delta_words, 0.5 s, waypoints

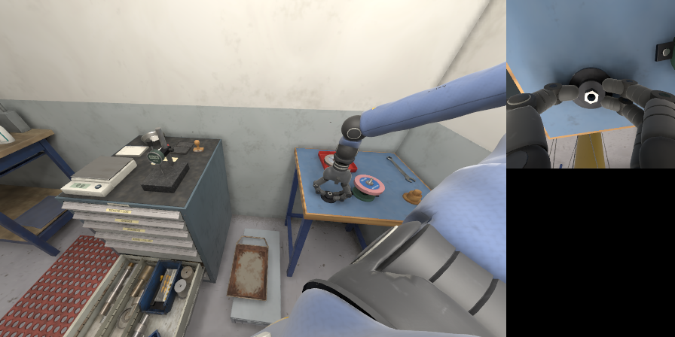R 367 621 559, 1 100 0, 93 -1 -36, 34, tips 0 -29 158, 15 27 159, -15 28 159. Base. Head -32 38. Camera 629, 0 63 78, 100 0 0

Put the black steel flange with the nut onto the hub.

R right 1 up 45 cw 1 close 15t500519492i500485494m500484494 B500500500 E501500
